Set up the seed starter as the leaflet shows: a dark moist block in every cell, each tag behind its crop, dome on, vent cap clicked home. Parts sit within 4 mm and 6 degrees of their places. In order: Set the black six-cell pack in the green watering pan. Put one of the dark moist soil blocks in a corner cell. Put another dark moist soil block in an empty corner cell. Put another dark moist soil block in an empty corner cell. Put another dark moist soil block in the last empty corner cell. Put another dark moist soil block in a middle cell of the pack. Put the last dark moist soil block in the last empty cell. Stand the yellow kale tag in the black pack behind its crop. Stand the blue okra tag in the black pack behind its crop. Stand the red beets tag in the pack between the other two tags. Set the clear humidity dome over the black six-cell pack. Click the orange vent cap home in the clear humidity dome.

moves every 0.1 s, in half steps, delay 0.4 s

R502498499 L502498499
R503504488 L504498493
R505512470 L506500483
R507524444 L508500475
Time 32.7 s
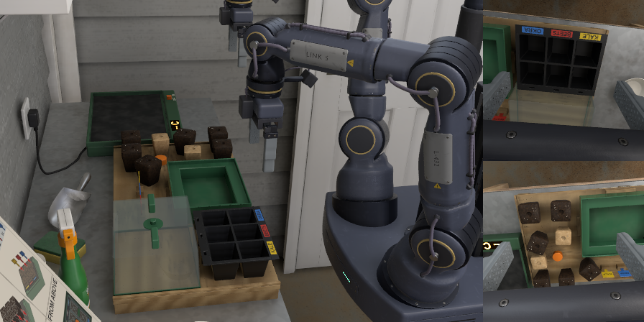C529 R503621609500600499520499402110e580578607 L516637511500600500520500402110e582577469

R508534422 L508498473
R509540412 L508498467
R509540410 L510500457
R510542406 L514500450
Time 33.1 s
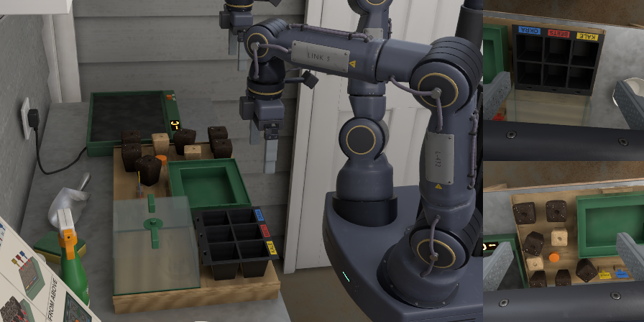C529 R503623605500600499519499402110e580578607 L516637509500600500520500402110e583577468

R511544404 L514498448
R510542408 L514498450
R509542410 L514498450
R510542408500502502500 L514498450
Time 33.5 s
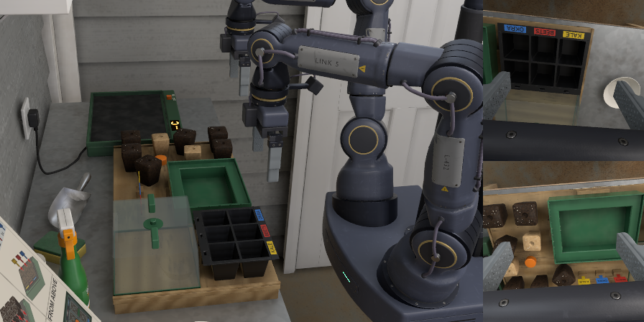C529 R505632586501600500519500402110e580578607 L518637500500600500520500402110e586576465

R510542408 L512498449
R510542406 L514500448
R508542407 L514500448
R508544407 L514498450
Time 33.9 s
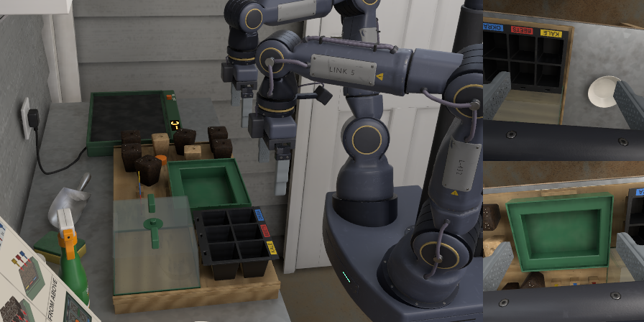C529 R506643563500600500519500402110e570579608 L521637488500600500520500402110e594577459

R510544408e422520467 L512498449
R510542408e423524459 L512498451
R509542410 L513500454
R510542408 L512500460
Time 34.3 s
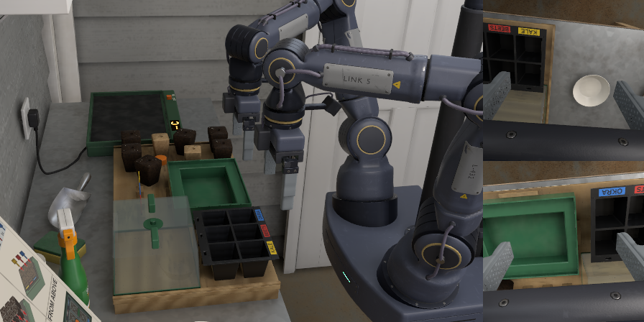C529 R508652545500600501518501402110e558581606 L523637478500600500520500402110e597577457

R509542410 L510498467
R507536426 L508498475
R504524448 L507498479
R503512472 L505498487
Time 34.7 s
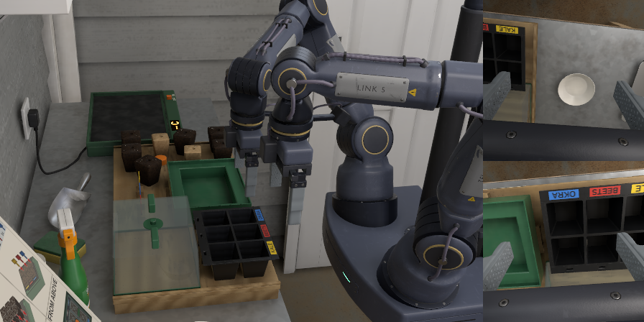C529 R509662524500600501518501402110e541586596 L525637467500600500520500402110e602577455

R502504490
hold
hold
hold
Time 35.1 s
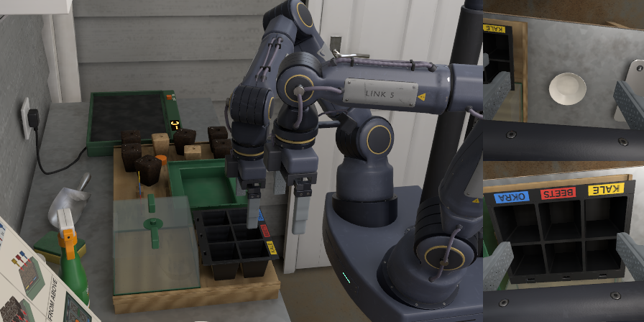C529 R510669510500600501518501402110e531591583 L526637462500600500520500402110e604578454

hold
R503498503 L503498503
hold
R503498503 L503498503
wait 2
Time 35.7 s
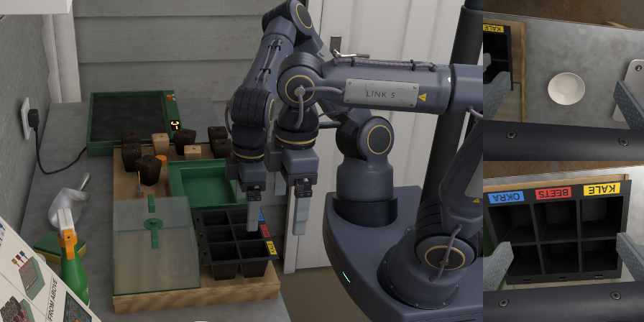C529 R510669509500600500518500402110e531591582 L526637461500600500520500402110e604578454

R504518507500502500474
R505540512
R505556512
R505564512498500500500e480516499
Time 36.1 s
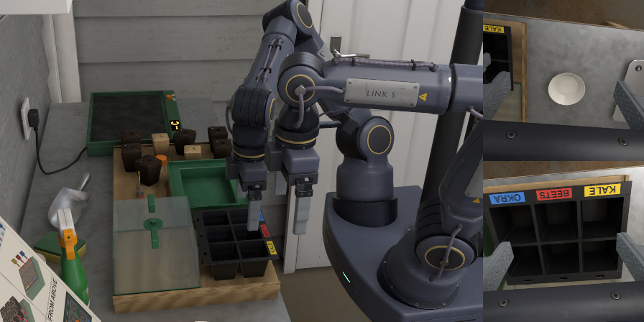C529 R511669509500600500518500402110e531591582 L526637462500600500520500402110e604578454

R504556507e478518499
R503542503
R502522500
hold
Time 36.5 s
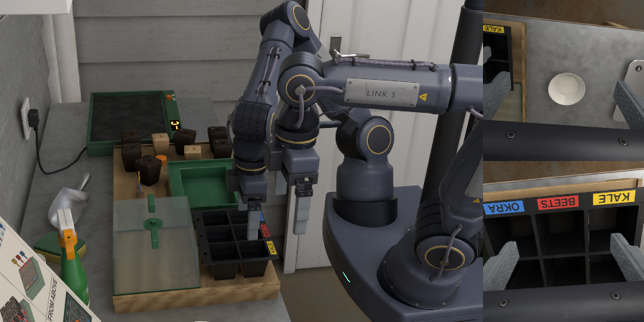C529 R511680511500600500517500402084e528593582 L526637462500600500520500402110e604578454

hold
R501498502
R501498502500500500478
hold
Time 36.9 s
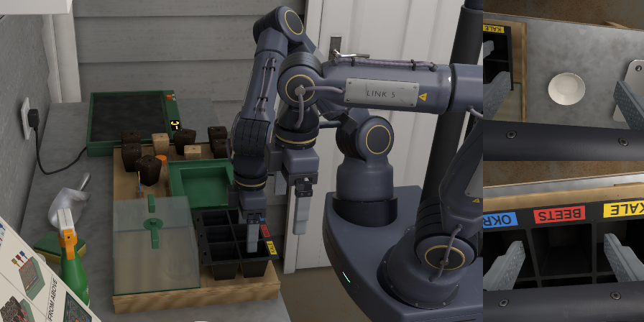C529 R512686512500600500518500402084e526595581 L526637462500600500520500402110e604578454

hold
hold
hold
hold
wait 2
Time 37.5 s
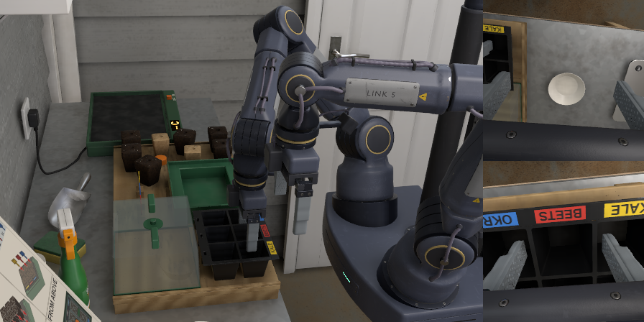C529 R512686512500600500518500402073e526595581 L526637462500600500520500402110e604578454

R502480500
R502458500
R501432502
R500416510
R493426539
R486450569
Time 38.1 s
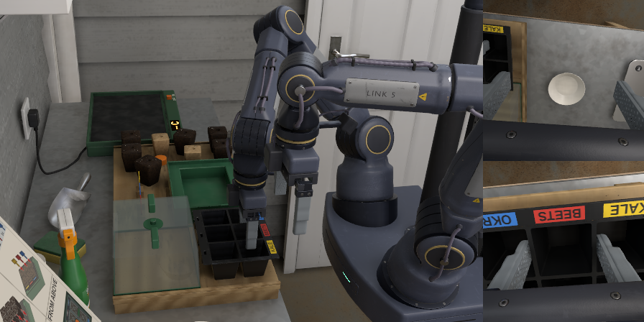C529 R511684512500600499517499402067e528593582 L526637462500600500520500402110e604578454

R482480586e534488564
R477500595
R477510597
R477510595
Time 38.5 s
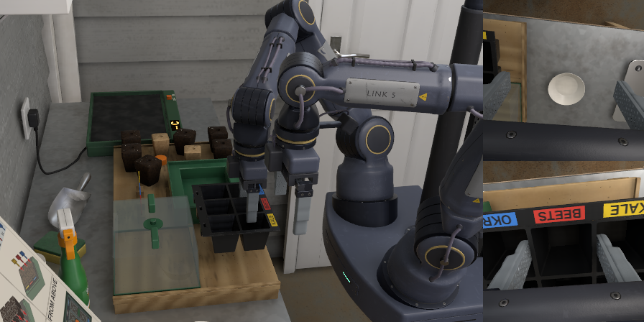C529 R511669515500600499518499402067e534589587 L526637461500600500520500402110e604578454

R477508595
R477508595
R477508595502500500500
R479508588
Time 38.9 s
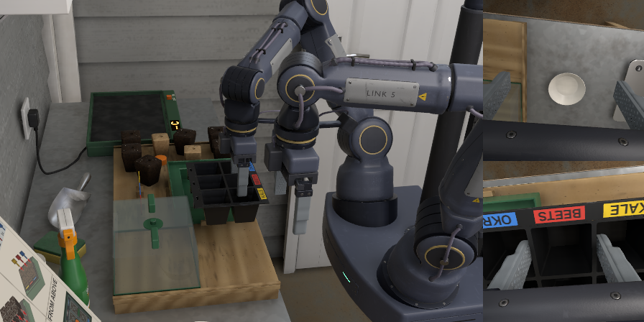C529 R506668535500600499518499402067e543586601 L526637462500600500520500402110e604578454

R483506570
R491504545
R496502524
hold
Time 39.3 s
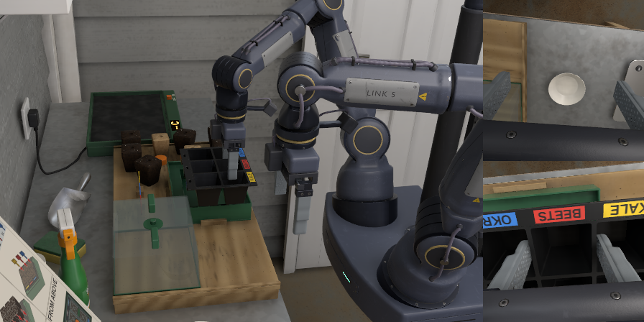C529 R500670556500600499518499402067e552584608 L526637462500600500520500402110e604578454

hold
hold
hold
hold
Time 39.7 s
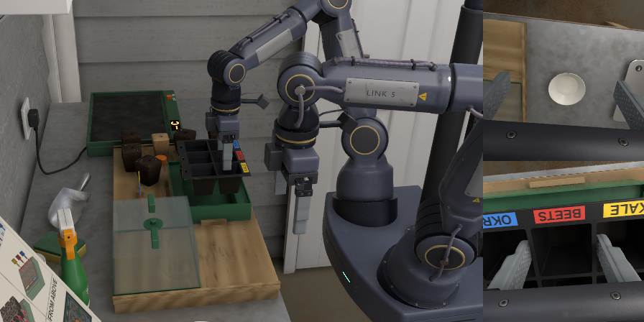C529 R498671567500600500518499402067e556584611 L526637462500600500520500402110e604578454

R502498499
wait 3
R494512501
R489526502
R489538502e471516508
R493542503500498502500e471516508
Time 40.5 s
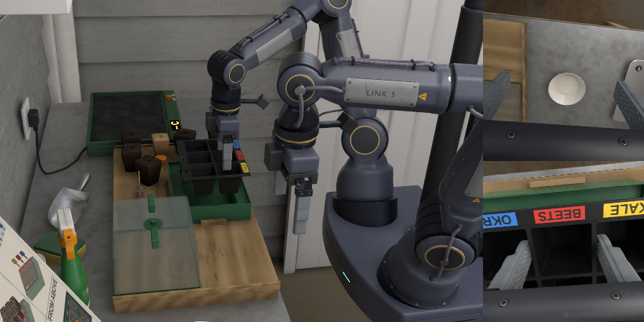C529 R498671567500600500518500402067e556584611 L526637462500600500520500402110e604578454

R500536502
R502528500
R502522500
R502518500
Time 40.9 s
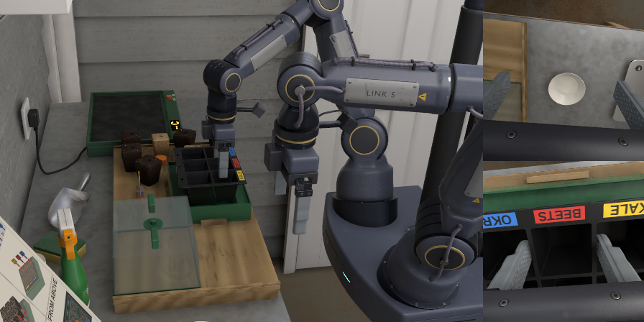C529 R495678567500600500518500402067e552586611 L526637462500600500520500402110e604578454

R502510500
R502502500
hold
hold
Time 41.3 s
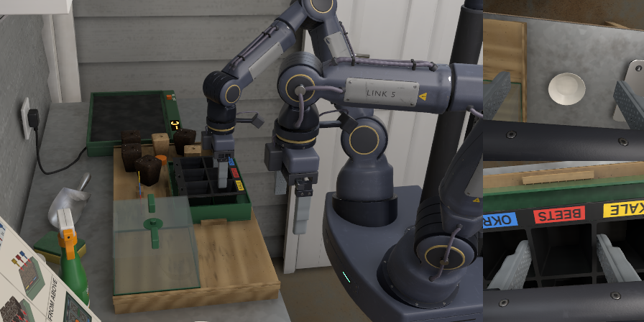C529 R495684568500600500518500402067e548588612 L526637462500600500520500402110e604578454

R502498500500500500514
hold
hold
hold
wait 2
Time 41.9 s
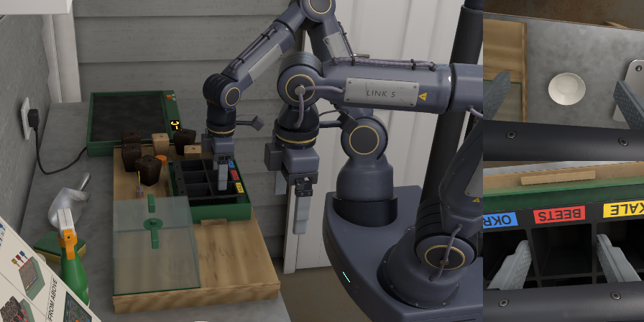C529 R495685568500600500518500402067e547588612 L526637462500600500520500402110e604578454

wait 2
R502480500
R501458502
R501438521500502500500
R502432544
R504450569500502500500
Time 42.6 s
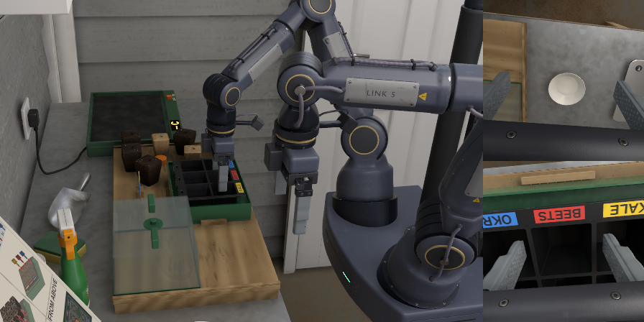C529 R495685568500600500518500402081e547588612 L526637462500600500520500402110e604578454

R503472591500504500500
R503486599
R501490599500504498500
R501490599
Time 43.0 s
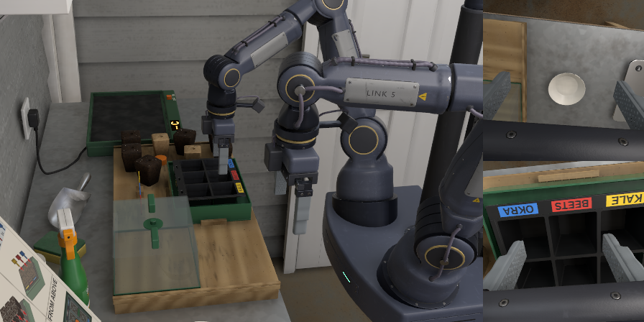C529 R495674572500600499517500402081e556584612 L526637462500600500520500402110e604578454

R503492591502504500500
R503492573
R502494550
R502496525
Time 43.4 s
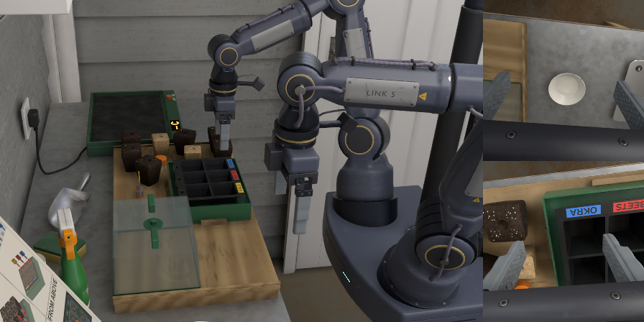C529 R495669593500600499515499401081e565582613 L526637462500600500520500402110e604578454

hold
hold
hold
R502516499500500500487
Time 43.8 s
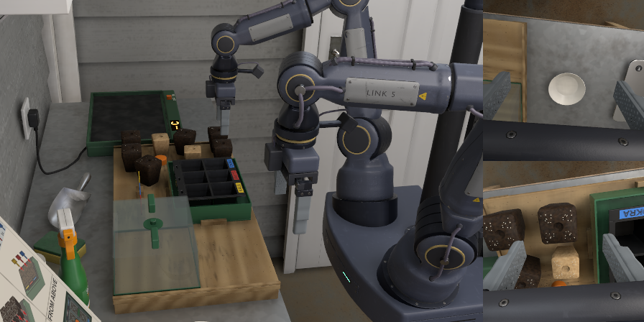C529 R495668609500600499513499401081e568581612 L526637462500600500520500402110e604578454

R502536499500502500500
R502550500
R502556499
R504550499
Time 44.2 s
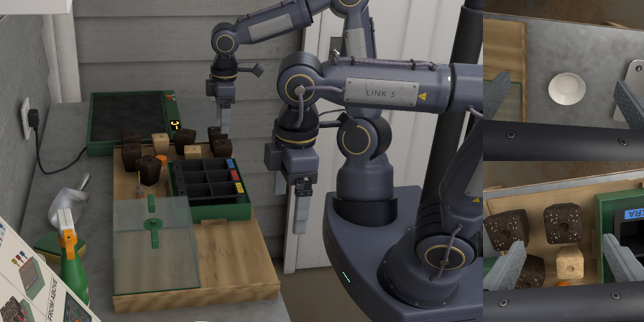C529 R495668610500600500513500401081e569581612 L526637462500600500520500402110e604578454

R504534501
R502518499
hold
R502498500
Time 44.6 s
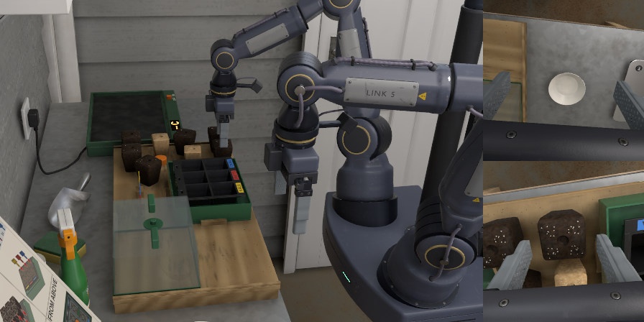C529 R495680609500600500512500401068e564583615 L526637462500600500520500402110e604578454

hold
R502498500500500500478
hold
hold
hold
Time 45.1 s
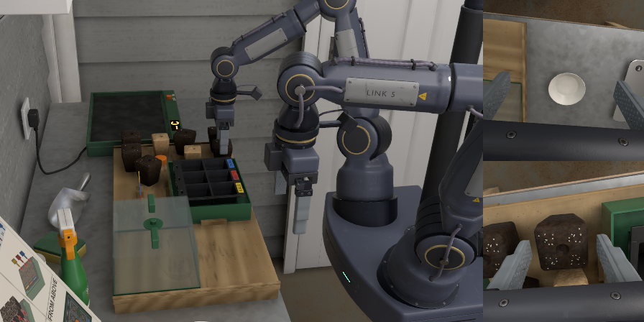C529 R495683610500600500512500401068e562584616 L526637462500600500520500402110e604578454

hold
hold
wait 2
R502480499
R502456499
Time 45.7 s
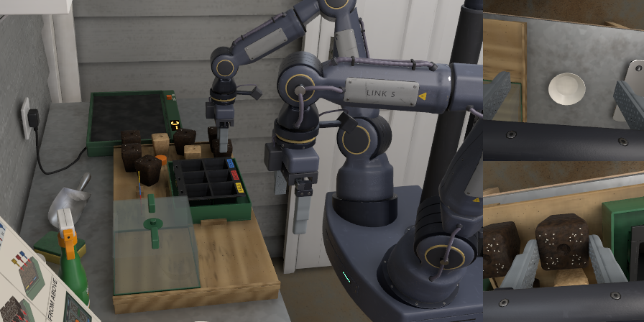C529 R495683610500600500512500401051e562584616 L526637462500600500520500402110e604578454

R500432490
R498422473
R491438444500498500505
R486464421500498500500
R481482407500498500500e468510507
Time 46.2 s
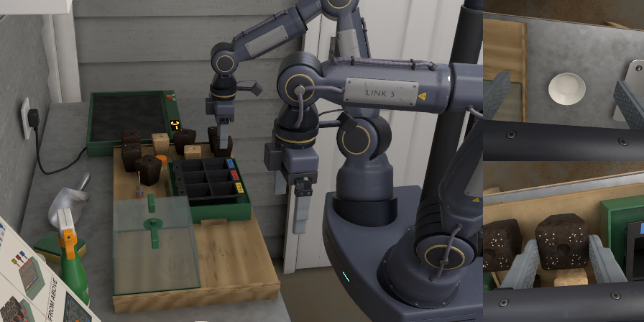C529 R495679610500600500512500401051e564583615 L526637462500600500520500402110e604578454

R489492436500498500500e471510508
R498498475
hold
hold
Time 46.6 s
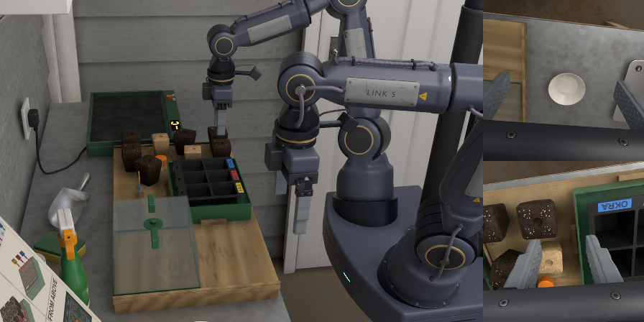C529 R493666598500600500513500401047e566582612 L526637462500600500520500402110e604578454

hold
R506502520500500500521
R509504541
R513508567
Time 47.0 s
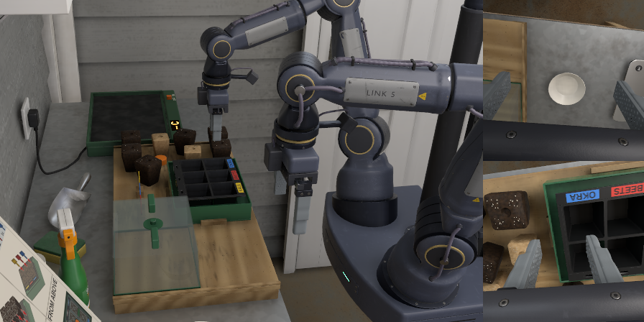C529 R491665590500600500514500401047e562583613 L526637462500600500520500402110e604578454

R515510582500502500500
R514508571
R509504547
R505502524
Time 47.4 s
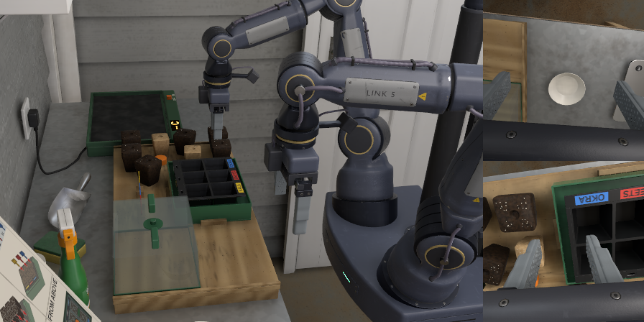C529 R492666596500600500514500401047e565582613 L526637462500600500520500402110e604578454

hold
hold
hold
R504516501
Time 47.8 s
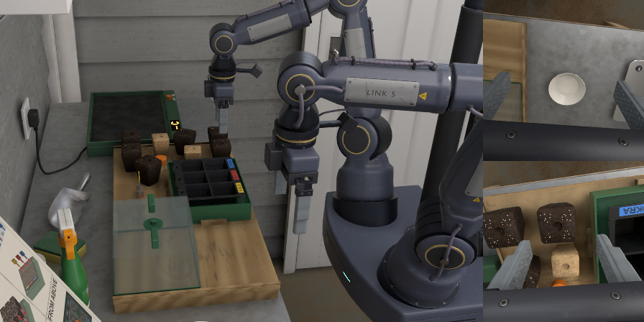C529 R495668609500600500513500401068e568581613 L526637462500600500520500402110e604578454

R504534501
R502550500
R502558499
R502548500500502502500
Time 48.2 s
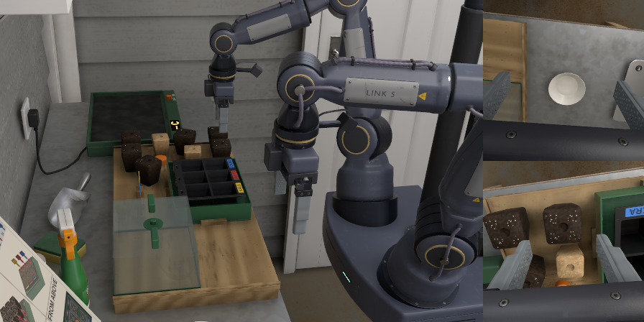C529 R494668610500600500513500401068e568581613 L526637462500600500520500402110e604578454

R502534499
R502516499
hold
R502498500
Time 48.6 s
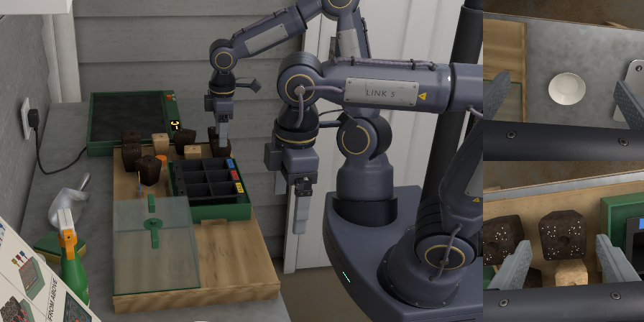C529 R495680610500600500513500401068e564583615 L526637462500600500520500402110e604578454

hold
R502498500500500500477
hold
hold
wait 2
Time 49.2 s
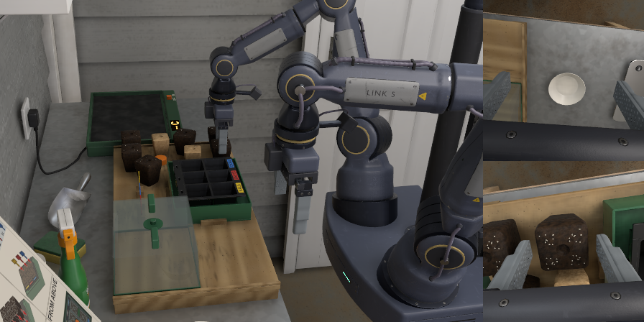C529 R495683610500600500512500401068e562584616 L526637462500600500520500402110e604578454

hold
hold
hold
R502480500
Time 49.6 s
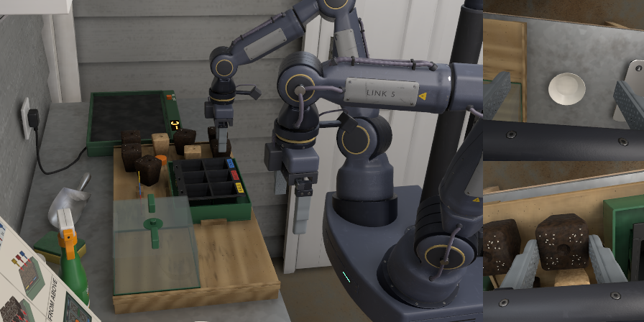C529 R495683610500600500512500401051e562584616 L526637462500600500520500402110e604578454

R502456499
R501432488
R498422473
R492438447500498500500
R486462421
R483480406500496500500
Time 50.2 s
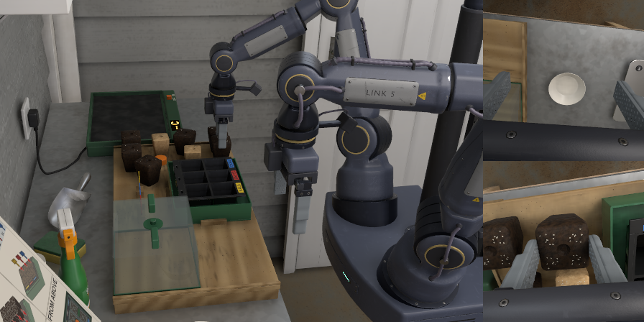C529 R495679610500600500512500401051e564583615 L526637462500600500520500402110e604578454

R484490404
R484492402500498500500e450516502
R484492402500498500500
R484492402498496500500
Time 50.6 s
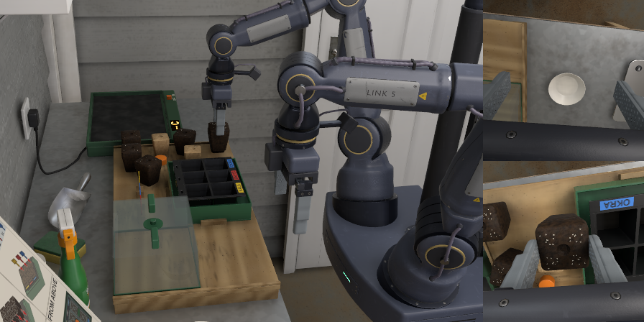C529 R493666599500600500513500401051e565582613 L526637462500600500520500402110e604578454

R484492404
R483492406500498502500
R485492408500498502500
R488492429
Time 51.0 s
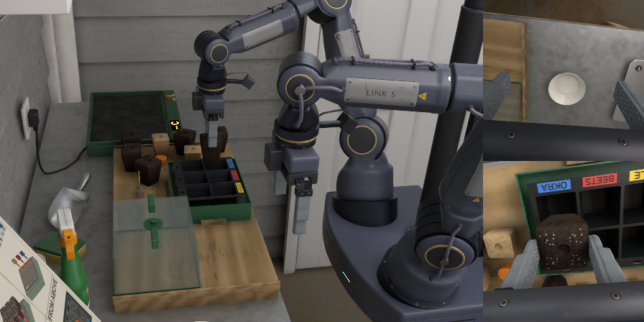C529 R488664577500600501515501401051e555585613 L526637462500600500520500402110e604578454

R494494455500498500500
R499498477
hold
R502498500
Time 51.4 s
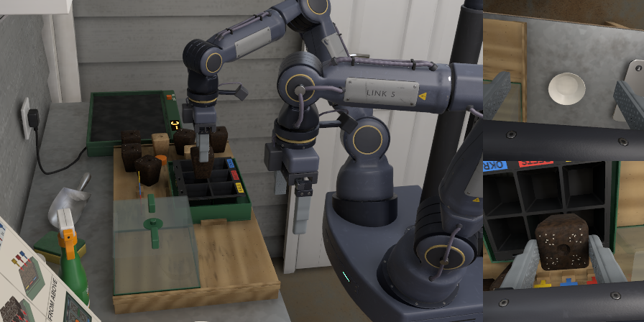C529 R484663554500600500518500402051e540589605 L526637462500600500520500402110e604578454

hold
R502500500
R502516500
R502534500
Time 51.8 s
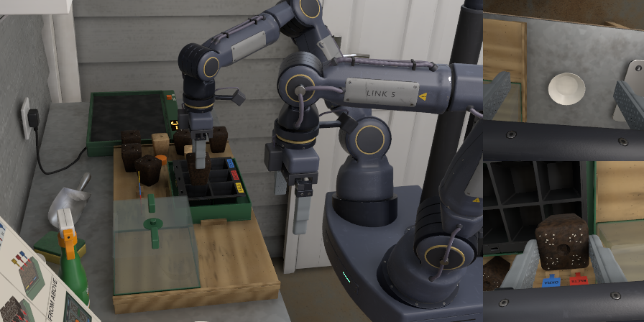C529 R483662550500600500518500402051e538590604 L526637462500600500520500402110e604578454

R502548500498498500500
R502554500e482516506
R502548500e482516506
R502542500
R502532500
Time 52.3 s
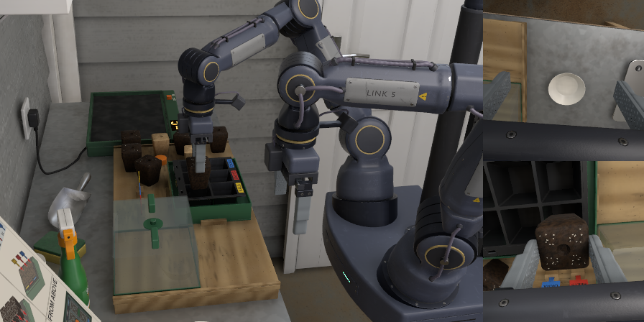C529 R483668550500600500518500402051e536591604 L526637462500600500520500402110e604578454

R502526500
R502512500
hold
hold
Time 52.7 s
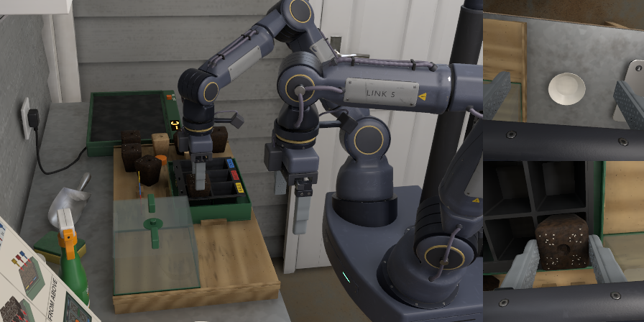C529 R483677550500600500519499402051e534593604 L526637462500600500520500402110e604578454

hold
R502498499500500502517
hold
R502498500500500500500
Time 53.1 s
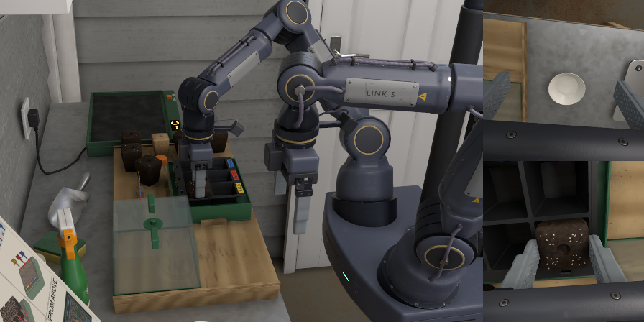C529 R483681550500600500519500402051e532594604 L526637462500600500520500402110e604578454

hold
hold
hold
hold
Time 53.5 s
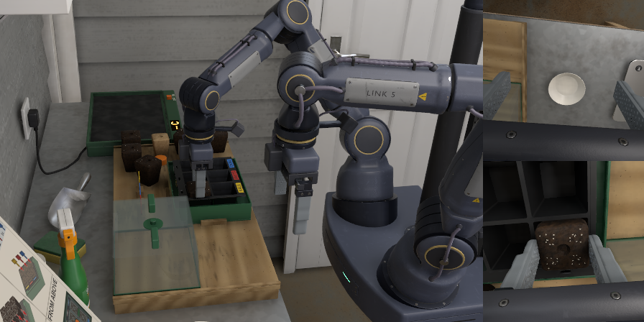C529 R483681550500600499519500402051e533594604 L526637462500600500520500402110e604578454

hold
R502480500
R501458504
R498442524500504500500
R493438548500510500500
R487456571500514500500
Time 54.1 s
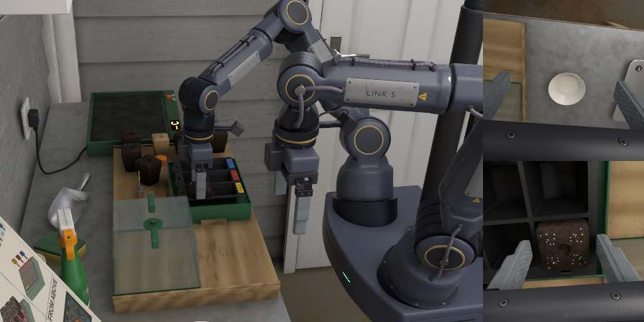C529 R483681550500600500519500402068e533594604 L526637462500600500520500402110e604578454

R485482589500516500500
R483496599500518500500
R483500597500518500500e520500527
R483500599502518500500e516502526
